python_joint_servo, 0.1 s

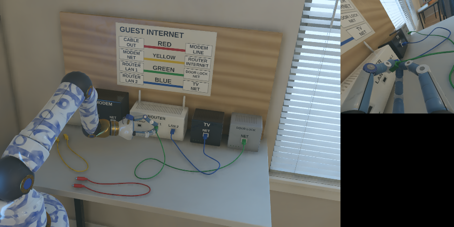R joints 13 61 14 92 -119 81 -59, 654 -254 90, 39 -91 -9, -47 -11 -87, 6, tips 0 -14 147, 7 8 144, -4 8 143. Torso joints 505. Base. Camera -616 -497 848, 87 12 -47, 16 -99 4
arm.servo_j([0.226, 1.069, 0.244, 1.598, -2.071, 1.422, -1.030])
arm.gripper.move(0.006)
arm.move_thumb(0.000, -0.014, 0.147)
arm.move_index(0.007, 0.008, 0.144)
arm.move_middle(-0.004, 0.008, 0.143)
torso.move(0.505)
base.move(0.000, 0.000, 0.000)

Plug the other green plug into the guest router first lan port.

arm.servo_j([0.211, 1.089, 0.221, 1.593, -2.116, 1.426, -1.019])
arm.gripper.move(0.020)
arm.move_thumb(0.000, 0.014, 0.129)
arm.move_index(-0.017, -0.010, 0.123)
arm.move_middle(0.017, -0.010, 0.124)
